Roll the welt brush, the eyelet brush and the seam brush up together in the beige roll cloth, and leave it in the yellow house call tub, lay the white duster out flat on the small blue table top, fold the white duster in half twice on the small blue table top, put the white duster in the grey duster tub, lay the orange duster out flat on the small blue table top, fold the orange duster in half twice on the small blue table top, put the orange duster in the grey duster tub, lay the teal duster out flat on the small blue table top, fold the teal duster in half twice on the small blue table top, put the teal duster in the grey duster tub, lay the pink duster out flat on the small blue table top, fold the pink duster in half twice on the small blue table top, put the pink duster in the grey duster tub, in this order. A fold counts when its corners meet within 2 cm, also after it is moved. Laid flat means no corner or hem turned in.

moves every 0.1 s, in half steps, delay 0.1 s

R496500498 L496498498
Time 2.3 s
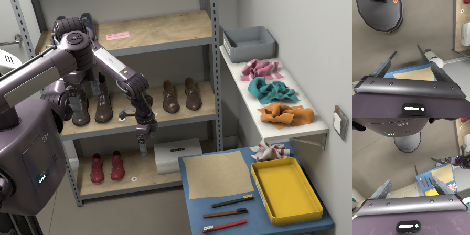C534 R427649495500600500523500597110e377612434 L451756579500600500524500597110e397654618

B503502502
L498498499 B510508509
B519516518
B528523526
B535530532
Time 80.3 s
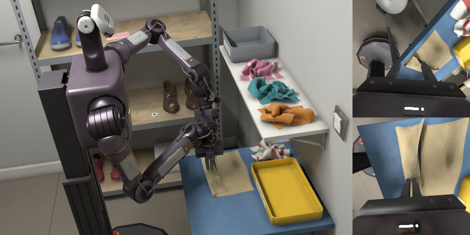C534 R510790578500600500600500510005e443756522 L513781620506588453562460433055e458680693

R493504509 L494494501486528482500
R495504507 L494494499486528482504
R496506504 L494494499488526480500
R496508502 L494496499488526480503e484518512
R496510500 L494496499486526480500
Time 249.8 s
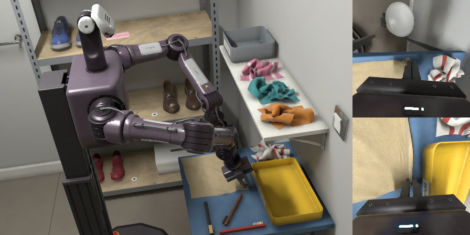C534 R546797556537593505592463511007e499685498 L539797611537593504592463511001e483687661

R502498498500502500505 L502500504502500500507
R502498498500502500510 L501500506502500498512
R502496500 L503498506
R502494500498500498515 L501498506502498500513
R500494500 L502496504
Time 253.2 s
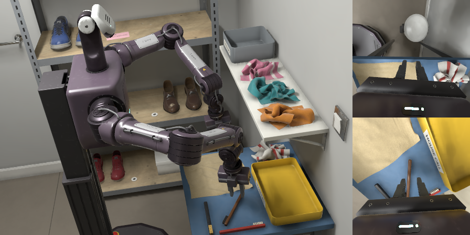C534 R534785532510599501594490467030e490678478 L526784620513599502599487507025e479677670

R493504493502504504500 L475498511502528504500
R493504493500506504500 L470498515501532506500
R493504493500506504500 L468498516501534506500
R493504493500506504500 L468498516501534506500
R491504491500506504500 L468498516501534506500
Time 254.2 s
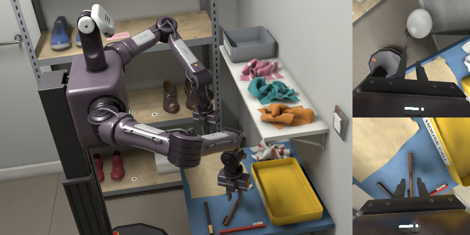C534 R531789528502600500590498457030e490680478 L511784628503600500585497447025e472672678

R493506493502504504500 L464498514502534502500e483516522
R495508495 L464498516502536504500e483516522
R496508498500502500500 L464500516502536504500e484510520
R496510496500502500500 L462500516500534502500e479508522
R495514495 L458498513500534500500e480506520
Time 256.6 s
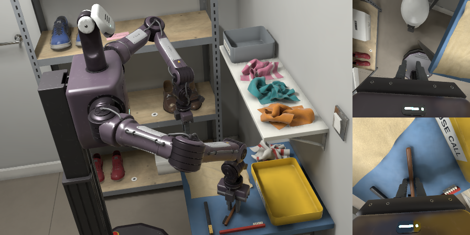C534 R529798526500600500589500454021e491685479 L487783635500600500529500404025e458677692

R498498500
R498498500500500498497
hold
R498498500500500500497
hold
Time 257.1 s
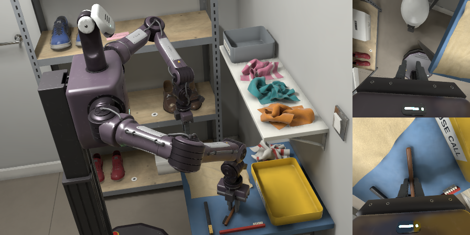C534 R529798526500600500589500454012e491685479 L487783635500600500529500404025e458677692

R498500500500500500497
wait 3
R498500500500500500497
hold
hold
R495488505500496500500
R491476511500492500500
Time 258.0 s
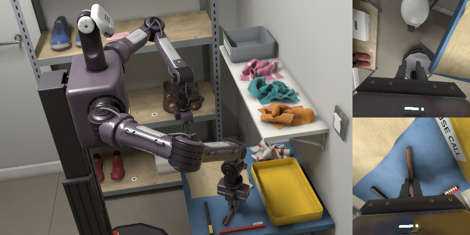C534 R529798526500600500589500455010e491685479 L487783635500600500529500404025e458677692

R487472521500488500500
R483478528500484500500
R475488543500482500500
R469494559500478500500
R461496574500476500500
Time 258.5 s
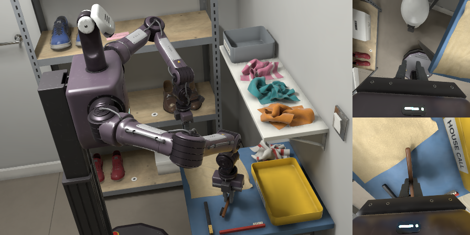C534 R524793537500600500595500470010e493683483 L487783635500600500529500404025e458677692

R456496585500474500500
R453498587500474500500
R453498587500474500500
R455496589500474500500e524502571
R455496587500476500500e521502577
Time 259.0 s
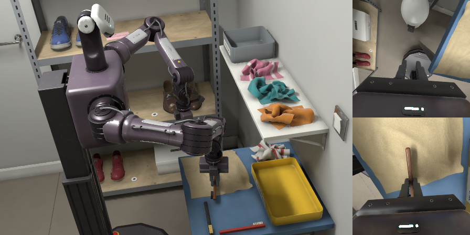C534 R512793561500600500600500495010e500684499 L487783635500600500529500404025e458677692

R456498583500478500500e517506579
R459498578502478500500
R466498564502482500500
R476498548500488500500
R485504528500494500500
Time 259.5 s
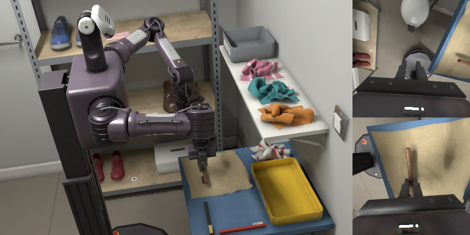C534 R502792581500600500599500512010e503685517 L487783636500600500529500404025e458678692

R490510517502496500500
R495516511
R495518507500498500500
R495516505
R498512504
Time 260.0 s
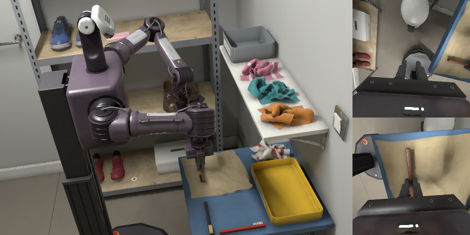C534 R501797585500600500599500515010e503689521 L487783635500600500529500404025e458678692

R498506500
hold
hold
hold
hold
hold
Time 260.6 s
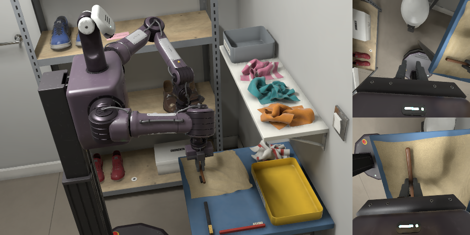C534 R501798585500600500599500515010e502689522 L487783635500600500529500404025e458678692

hold
R498498496
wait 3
R498500500500500500508
hold
hold
R498498498
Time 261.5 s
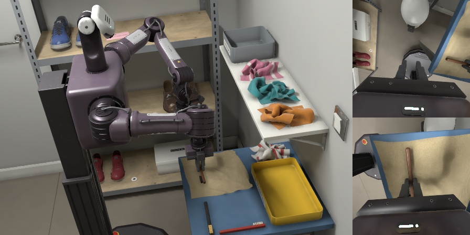C534 R501798585500600500599500515010e502689522 L487783635500600500529500404025e458678692

hold
hold
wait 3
R498498498500500498503
hold
hold
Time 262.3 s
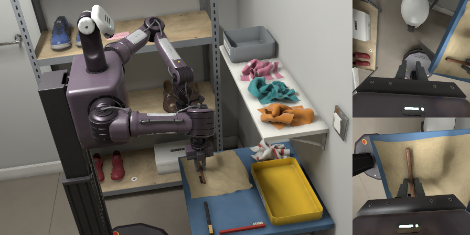C534 R501797585500600500599500515018e502689521 L487783635500600500529500404025e458678692

hold
hold
hold
R498482496500504502500
R499464494500508502500
R501466490500512500500
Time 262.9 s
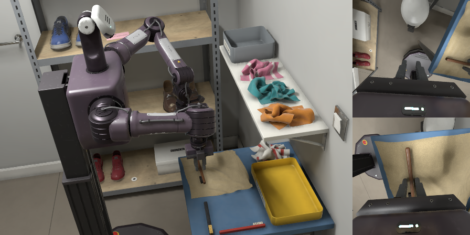C534 R501794584499600500599501512021e503687520 L487783635500600500529500404025e458678692

R502480484500514500500
R505490474500520500500
R510496465502524500503
R516500454502528500500
R521500444500532500500
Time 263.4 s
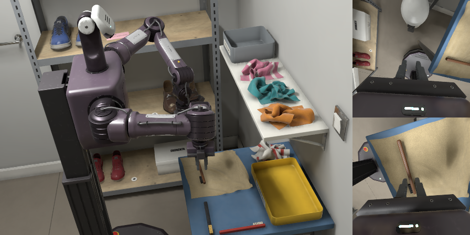C534 R503791576499600501600501491021e502686511 L487783635500600500529500404025e458678692

R521500438500534500500
R524498436500534500500
R524498434500534500500
R524500432498536500500
R526500431498536500500
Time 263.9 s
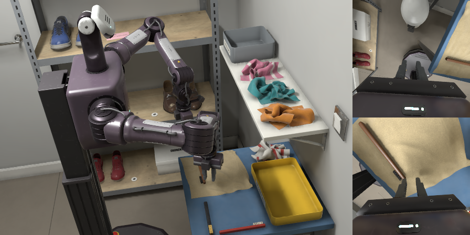C534 R510791559499600500591501459024e498686495 L487783635500600500529500404025e458678692

R528500431500534500500e480494449
R526500431500534500500e479492453
R526500431500536500500
R526500431500536500500
R526498431500534500500
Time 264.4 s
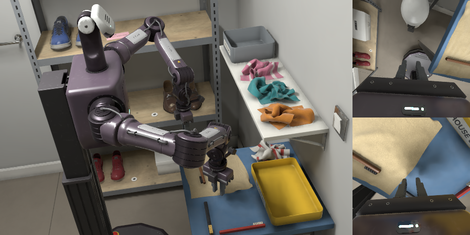C534 R518791540499600501572501431024e492685481 L487783635500600500529500404025e458677692

R529498429500534500500
R529500429498534500503
R526500431498534500500
R526500431500536500500
R528498431500534498500
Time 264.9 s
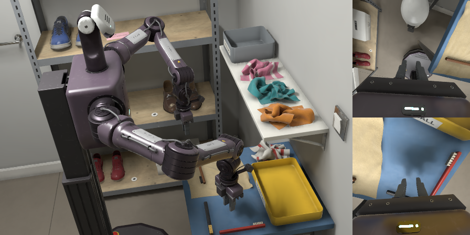C534 R527792520499600500545501411027e485686471 L487783635500600500529500404025e458677692

R526498435500532498500
R521500442500530500500
R518500452498526500500
R514500463498520500500
R511500475500514500500e502496502
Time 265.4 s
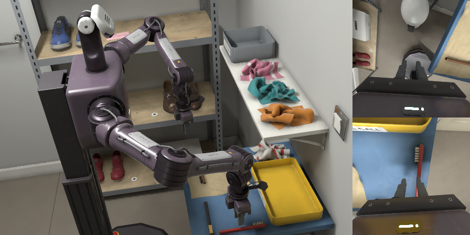C534 R533792505500600500520500402027e481686466 L487783635500600500529500404025e458677692

R506506485500510500500
R503512490500508500500
R501520492500506500500
R501524494500504500500
R498522496
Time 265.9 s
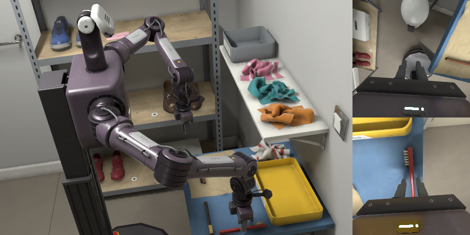C534 R534796502499600500513501401027e481688467 L487783635500600500529500404025e458677692

R500516500500502498500
hold
R498500500
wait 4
R498498502
hold
hold
R498498502500500500497
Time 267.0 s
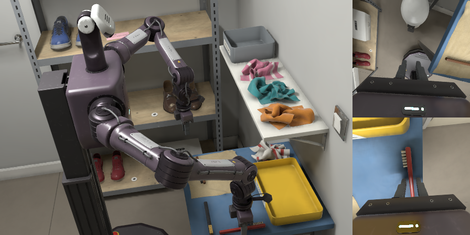C534 R534799502500600501512501401027e482689468 L487783635500600500529500404025e458677692

hold
hold
hold
R498498500500500500497
hold
R498498500500500500497
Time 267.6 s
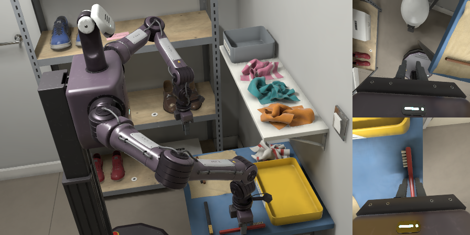C534 R534799502500600501512501401021e482689468 L487783635500600500529500404025e458677692

hold
R498498502500500500497
hold
R498500500500500500497
R498500500
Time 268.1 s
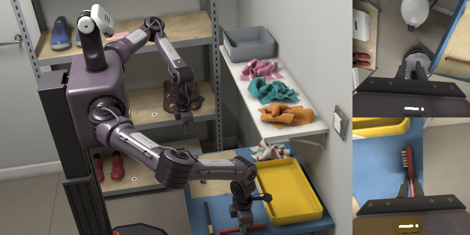C534 R534799502499600501512501401012e482689468 L487783635500600500529500404025e458677692

R498498500498500500497
hold
hold
hold
R498498500500500500497
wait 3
R495486505500504498500
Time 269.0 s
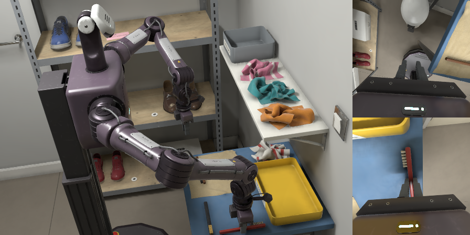C534 R535799502499600500512500401010e482689468 L487783635500600500529500404025e458677692

R493472511500510498500
R490468515500514500500
R488474519500518500500
R487482527500522500500
R486492537500526500500
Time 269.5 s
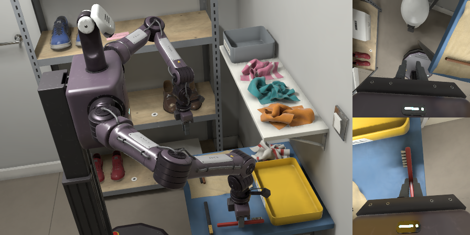C534 R533793506500600500499500400010e481687466 L487783635500600500529500404025e458677692

R482496546500528500500
R479496556500532500500
R477498562500534500500
R476498564500534500500e523506527
R476498566502534500500
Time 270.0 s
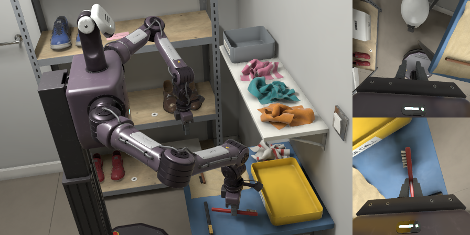C534 R528792520500600500470500405010e485689471 L487783635500600500529500404025e458677692

R478496566502536500500
R478498566500536500500
R478498568500534500500
R476498570500534500500
R476498570500536500500
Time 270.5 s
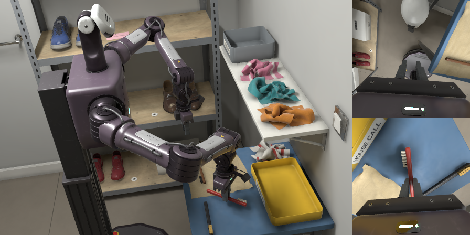C534 R522792539500600500440501420010e491693480 L487783635500600500529500404025e458677692

R476498570500536500500
R478498570500536500500e526512553
R478498570500536500500e524512555
R476498570500534500500e523506559
R476498570500534500500e523496561
